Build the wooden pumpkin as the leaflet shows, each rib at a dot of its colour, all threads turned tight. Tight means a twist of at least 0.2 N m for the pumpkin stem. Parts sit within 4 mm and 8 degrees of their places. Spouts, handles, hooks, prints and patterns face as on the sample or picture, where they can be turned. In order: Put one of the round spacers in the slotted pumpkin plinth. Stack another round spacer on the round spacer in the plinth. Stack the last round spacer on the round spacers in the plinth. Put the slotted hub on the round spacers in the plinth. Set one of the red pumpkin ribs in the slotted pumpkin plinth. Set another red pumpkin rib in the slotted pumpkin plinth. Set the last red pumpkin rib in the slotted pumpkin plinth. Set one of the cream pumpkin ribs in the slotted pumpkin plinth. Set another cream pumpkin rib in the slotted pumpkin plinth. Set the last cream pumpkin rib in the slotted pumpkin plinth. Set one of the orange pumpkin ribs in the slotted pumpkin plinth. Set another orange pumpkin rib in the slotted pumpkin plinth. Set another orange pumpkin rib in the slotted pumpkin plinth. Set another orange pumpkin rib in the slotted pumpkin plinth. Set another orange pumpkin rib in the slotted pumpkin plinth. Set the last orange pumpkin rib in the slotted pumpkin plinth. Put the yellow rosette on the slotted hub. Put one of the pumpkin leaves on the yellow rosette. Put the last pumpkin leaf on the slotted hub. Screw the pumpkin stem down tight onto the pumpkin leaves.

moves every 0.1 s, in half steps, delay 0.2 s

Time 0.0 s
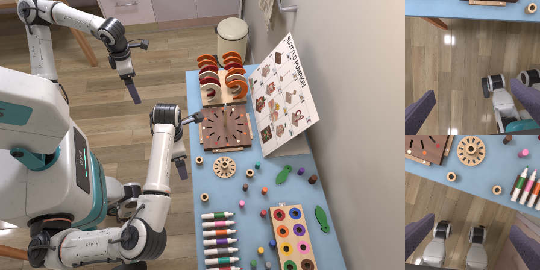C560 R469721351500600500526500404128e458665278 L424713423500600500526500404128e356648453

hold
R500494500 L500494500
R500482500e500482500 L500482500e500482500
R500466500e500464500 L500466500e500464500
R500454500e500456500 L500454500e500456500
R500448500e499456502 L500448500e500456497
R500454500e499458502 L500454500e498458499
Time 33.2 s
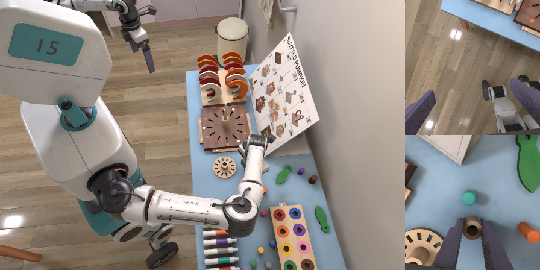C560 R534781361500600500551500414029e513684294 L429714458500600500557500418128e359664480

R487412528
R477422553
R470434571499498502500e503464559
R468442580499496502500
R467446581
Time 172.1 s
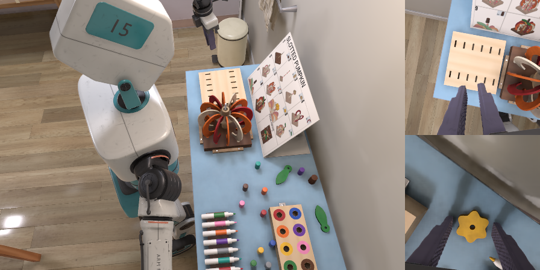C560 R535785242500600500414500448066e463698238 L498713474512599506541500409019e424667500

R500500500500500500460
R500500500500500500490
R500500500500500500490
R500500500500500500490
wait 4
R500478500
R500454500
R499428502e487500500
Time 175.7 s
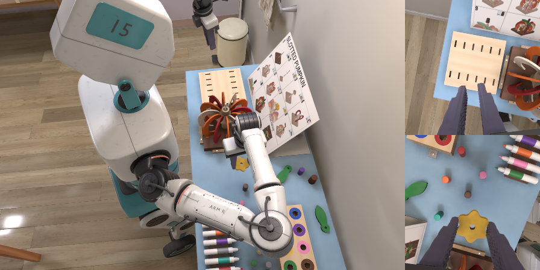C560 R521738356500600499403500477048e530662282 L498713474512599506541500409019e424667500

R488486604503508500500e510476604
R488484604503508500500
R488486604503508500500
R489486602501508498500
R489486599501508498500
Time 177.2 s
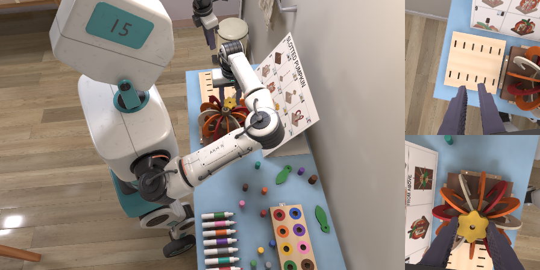C560 R514729414500600500400500493048e530655341 L498713474512599506541500409019e424667500

R486512517
R482518519
R488520511
R496520505
R500518500e499502502
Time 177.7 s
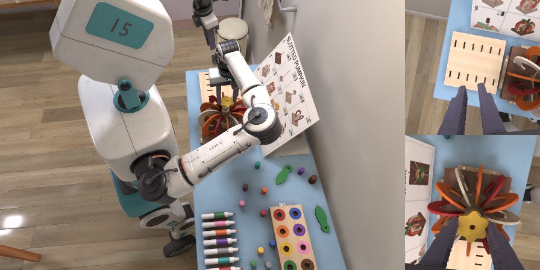C560 R511732417500600500400500493048e529656345 L498713474512599506541500409019e424667500

R500516500
R500522500
R500534500
R500538500
R500532500
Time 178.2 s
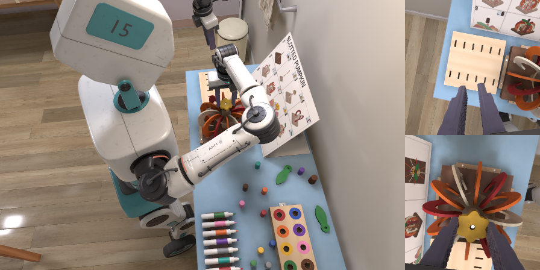C560 R510738418500600500400500493048e528658346 L498712474512599506541500409019e424668500

R500518500
hold
hold
hold
R500500500500500500513
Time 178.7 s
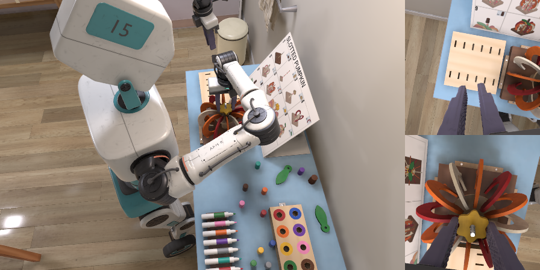C560 R510744418500600500400500493048e529661347 L498713474512599506541500409019e424668500

hold
hold
hold
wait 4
R500480500
R500458500
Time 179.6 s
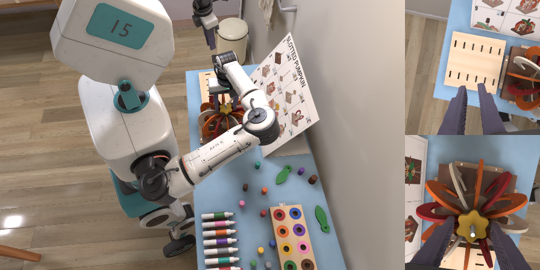C560 R510744418500600500400500493061e529661347 L498713474512599506541500409019e424668500

R500446500
R500446500
R500466500
hold
hold
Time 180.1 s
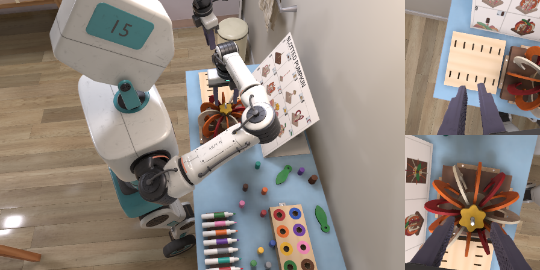C560 R510733418500600500400500493061e528656345 L498713474512599506541500409019e424668500

hold
R510506490500490500486
R521512478500476500500
R532518467500462500500
R543522457500450500500
R546524453499444502500
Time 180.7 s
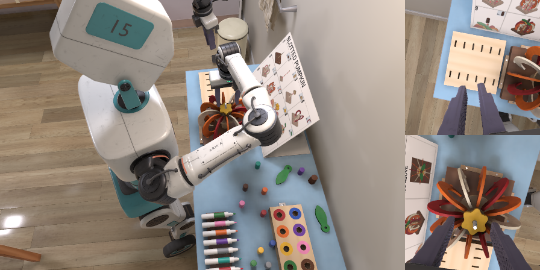C560 R513734415500600500401500484061e530657343 L498713474512599506541500409019e424668500

R548524451500444500500
R547526448498444499500
R549526450498442499500e515516447
R549526450500442500500e512516448
R548526451500442500500e509516451
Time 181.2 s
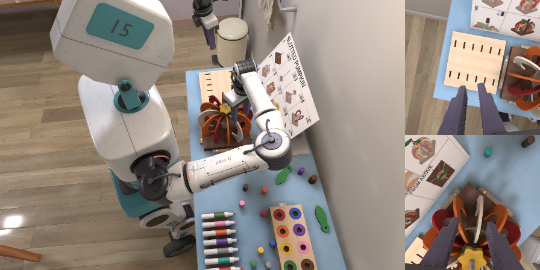C560 R525740402500600500422500437047e536664328 L498713474512599506541500409019e424668500

R548524451498442499500e507518454
R549524450498442499500
R549526450500442500500
R548526451500442500500
R548528451498442499500
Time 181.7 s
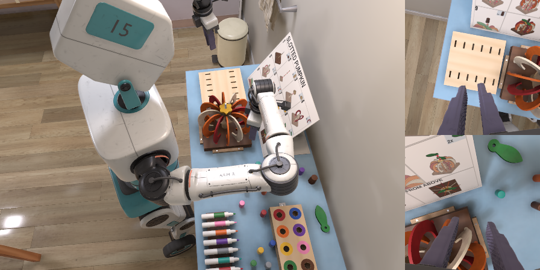C560 R539747388500600500468500405047e538669314 L498713474512599506541500409019e424668500

R548528451498442499500
R549528450500442500500
R549530450500442500500
R548534451498442499500
R548536451498444499500
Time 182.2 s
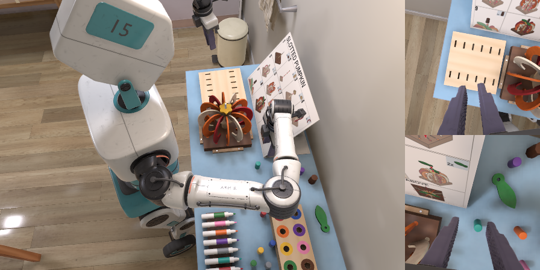C560 R552755374500600500523500403047e538675302 L498713474512599505541500409019e424668500

R546540453500444500500e495512475
R544544456500448500500
R532542467501462498500
R519536480500476497500
R509520492
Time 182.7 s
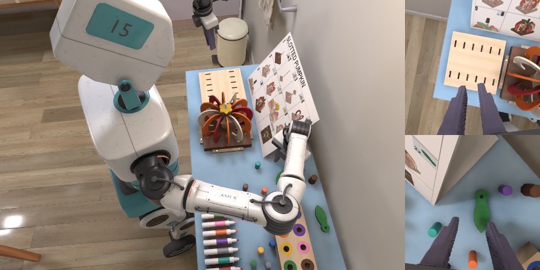C560 R565766361499600500569501427047e537680294 L498713474512599506541500409019e424668500

R501506498500498500500
hold
hold
hold
hold
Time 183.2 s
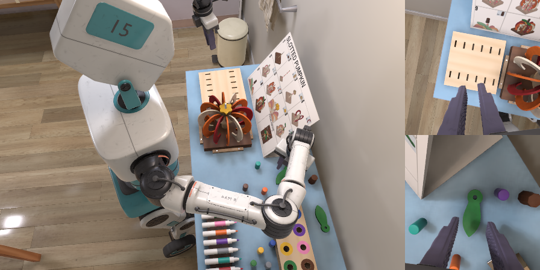C560 R567771358500600500576500435047e536682293 L498713474512599506541500409019e424668500

R497516500
R496532499
R497546497
R498552499
R500546500
R500534500
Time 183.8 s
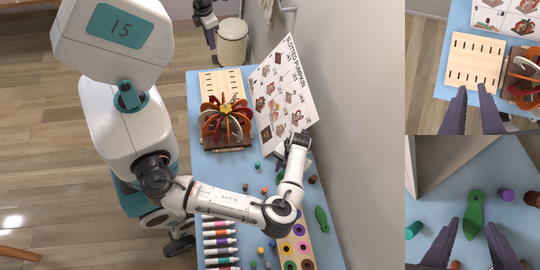C560 R567779358500600500576500435047e536685294 L498713474512599506541500409019e424668500

R500518500
hold
R500500500
hold
R500500500500500500460
R500500500500500500460
R500500500500500500460
hold
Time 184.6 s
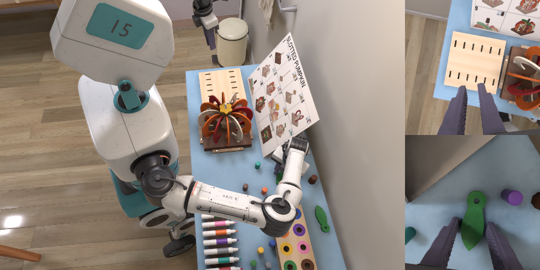C560 R567785358500600500576500435047e537689295 L498713474512599506541500409019e424668500

R500500500500500500460
hold
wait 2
R500478500
R500454500
R500428500
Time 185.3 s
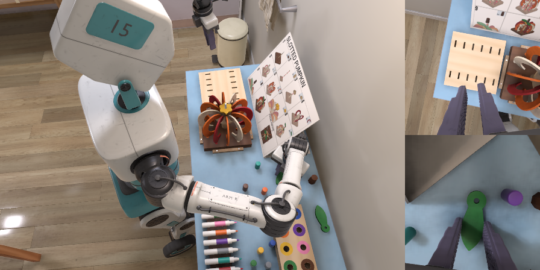C560 R567783358500600500576500435035e537688295 L498713474512599506541500409019e424668500

R497410500
R496398505499498502500e496450489
R490398510
R479402516499496502500
R470408524500494500500
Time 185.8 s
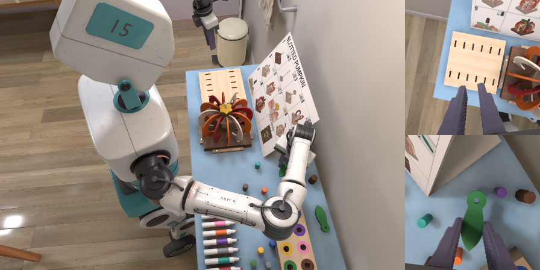C560 R566761359500600501577500436035e536679292 L498712474512599506541500409019e424667500

R454422537500490500500
R438440550499486502500
R428460560499486502500
R422474563500484500500e506478549
R421480565500484500500e504474552
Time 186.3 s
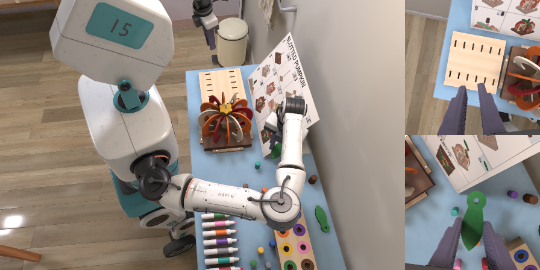C560 R554740369500600500582500443035e536669295 L498713474512599506541500409019e424667500

R421480565502484501500
R420480566502484501500
R421480565502484501500
R421480565502484501500
R421480565500484500500
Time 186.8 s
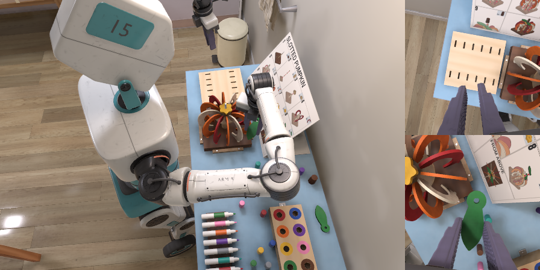C560 R532734387501600500590499456035e537663310 L498712474512599506541500409019e424668500

R422482563499484502500e486482577
R428486560500484503500e483484571
R444492547502488501500
R462498531503492500500
R482500516
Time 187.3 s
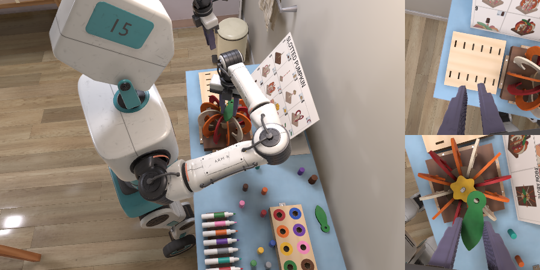C560 R511729404500600499596500470035e534659331 L498713474512599506541500409019e424667500

hold
R500500500
hold
R500502500
R500512497497500500500
R500522497
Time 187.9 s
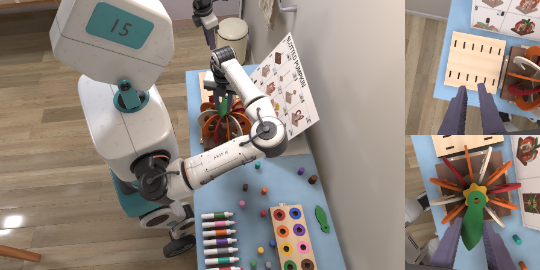C560 R507729407500600501596500473035e533659336 L498713474512599506541500409019e424667500

R501524498
R500522500
R500518500
R500514500
R500518500
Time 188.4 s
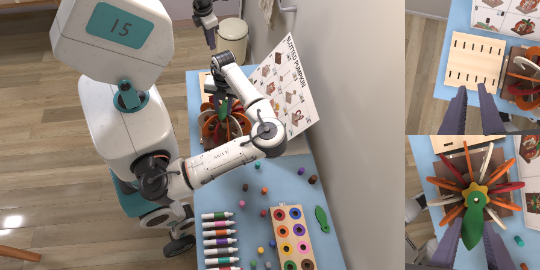C560 R507735407500600499596500473035e533661337 L498713474512599506541500409019e424667500

R500526500
R500528500
R500526500
R500516500
hold
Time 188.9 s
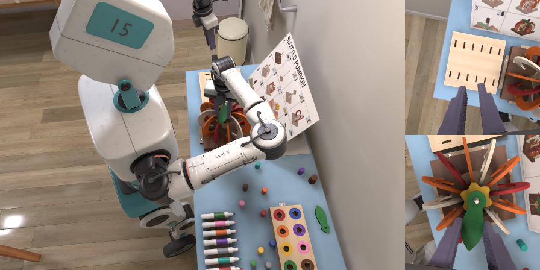C560 R507741407500600499596500473035e534664338 L498713474512599506541500409019e424667500

hold
R500500500500500500512
hold
hold
hold
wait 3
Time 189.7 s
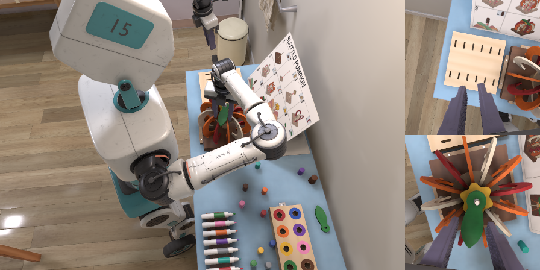C560 R507742407500600499596500473047e534665338 L498713474512599506541500409019e424667500

hold
R500484500
R500466500
R500456500
R500456500
R501474498
R500492500
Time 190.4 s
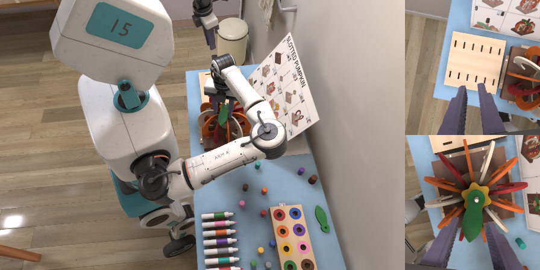C560 R507736407500600500596500473047e533662337 L498713474512599506541500409019e424667500

hold
hold
R514500486500504500540e503494484
R530502470500510500540e509494461
R548510451502518501540
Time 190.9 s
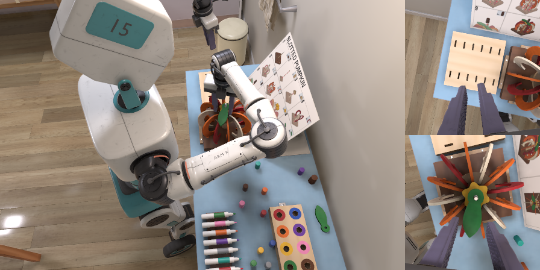C560 R508733407500600499596500472047e533661337 L498713474512599506541500409019e424667500

R561518439503522500540
R569526432501524498540
R570528431501526498540
R570528431501526498533
R570528431501524498500e498514426
